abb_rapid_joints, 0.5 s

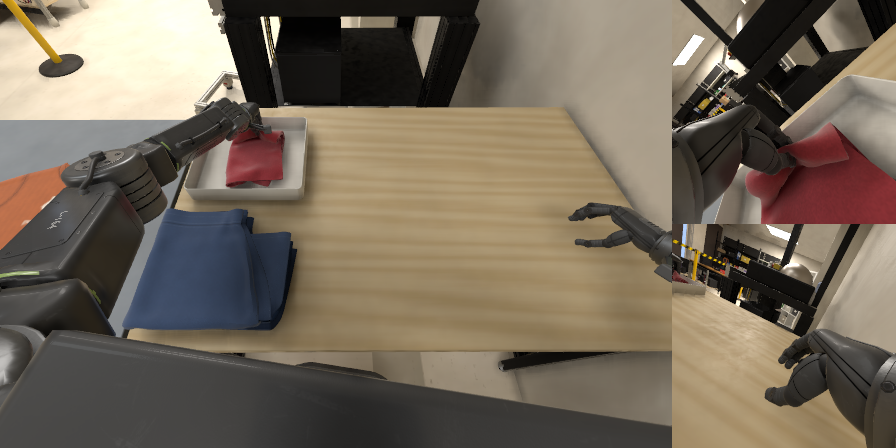R joints -8 57 12 84 112 -49 -43, 486 -446 102, 26 44 -86, 91 20 37, 37, tips 13 15 105, 17 64 106, 4 64 106, -11 64 102, -23 66 92. L joints 65 31 -79 43 39 -26 47, 746 325 58, 28 4 -96, -95 -13 -29, 3, tips 10 -28 105, 19 -42 106, 3 -44 108, -11 -40 103, -23 -39 92. Torso joints 745. Base. Head 8 58. Camera 122 10 601, 52 7 -85, 14 -99 0
T_ROB_R: MoveAbsJ [-8.5,57.1,11.7,83.7,111.9,-48.9,-43.4], vmax, fine, tool0;
T_ROB_R: g_MoveTo 36.8;
T_ROB_R: Set_thumb [13.1,14.7,105.0];
T_ROB_R: Set_index [17.2,63.9,105.8];
T_ROB_R: Set_middle [3.9,64.4,105.5];
T_ROB_R: Set_ring [-10.7,64.4,102.2];
T_ROB_R: Set_little [-23.1,66.0,91.7];
T_ROB_L: MoveAbsJ [65.0,31.4,-79.1,43.0,38.9,-25.5,46.9], vmax, fine, tool0;
T_ROB_L: g_MoveTo 2.9;
T_ROB_L: Set_thumb [9.6,-27.5,104.9];
T_ROB_L: Set_index [18.7,-42.1,105.5];
T_ROB_L: Set_middle [3.0,-44.1,108.0];
T_ROB_L: Set_ring [-11.3,-39.9,102.9];
T_ROB_L: Set_little [-22.7,-39.3,91.8];
Set_torso [745.3];
Set_base [0.0,0.0,0.0];
Set_head [8.1,58.0];

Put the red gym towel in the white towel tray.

T_ROB_R: MoveAbsJ [-8.4,57.0,11.6,83.5,111.9,-48.9,-43.5], vmax, fine, tool0;
T_ROB_R: g_MoveTo 37.0;
T_ROB_R: Set_thumb [12.9,14.7,105.0];
T_ROB_R: Set_middle [3.9,64.3,105.6];
T_ROB_R: Set_ring [-10.6,64.4,102.2];
T_ROB_R: Set_little [-22.8,65.9,91.5];
T_ROB_L: MoveAbsJ [62.1,42.4,-78.3,53.9,32.7,-28.3,56.2], vmax, fine, tool0;
T_ROB_L: g_MoveTo 0.0;
T_ROB_L: Set_thumb [17.1,-66.4,83.0];
T_ROB_L: Set_index [14.3,-19.6,92.6];
T_ROB_L: Set_middle [5.1,-28.0,99.2];
T_ROB_L: Set_ring [-10.4,-38.8,102.5];
Set_base [1.6,2.3,-4.6];
Set_head [8.2,58.0];
